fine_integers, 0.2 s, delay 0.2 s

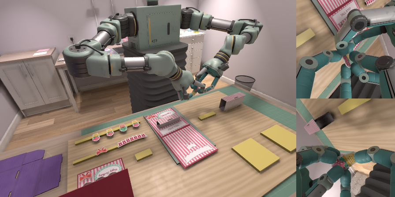R 426 -22 118, 5 71 -71, -88 -30 -36, 30, tips 0 -23 132, 21 12 133, -19 11 132. L 428 -11 131, -3 -71 -71, -5 -70 71, 16, tips 0 16 146, 14 -8 147, -14 -8 147. Base. Camera 850 -472 459, -76 37 -53, 47 88 -6
42634,-2249,11807,-20460,12632,4690,3008,0,-2322,13242,2089,1158,13252,-1911,1092,13222,42842,-1082,13144,23539,-663,-95,1569,0,1553,14637,1383,-809,14682,-1396,-777,14662,0,0,0

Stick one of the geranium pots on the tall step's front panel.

42637,-2230,11806,-20458,12635,4697,2698,0,-2242,13220,1789,1058,13152,-1869,1038,13140,42830,-1093,13120,23537,-659,-89,982,0,1153,14637,983,-609,14682,-996,-578,14662,0,3,3
